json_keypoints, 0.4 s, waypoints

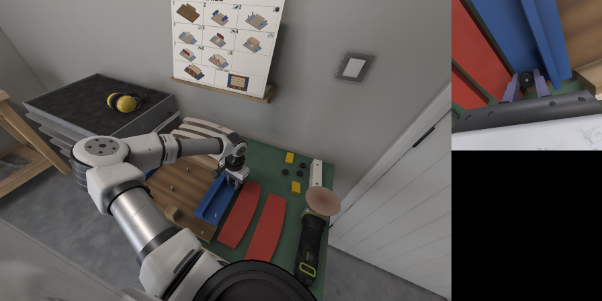R 651 160 44, 0 0 -100, 30 95 0, 28. Base. Head 22 45. Camera 245 31 664, 66 27 -71, 37 -93 0
{"arm": {"points": [650.4, 160.0, 164.0, 643.3, 136.7, 44.1, 657.7, 182.7, 44.0]}, "base": [0.0, 0.0, 0.000], "head": [0.384, 0.784]}

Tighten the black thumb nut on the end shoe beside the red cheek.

{"arm": {"points": [651.4, 159.0, 163.9, 634.6, 151.8, 43.8, 669.5, 166.3, 44.0]}, "base": [-0.1, 0.1, 0.000], "head": [0.382, 0.784]}
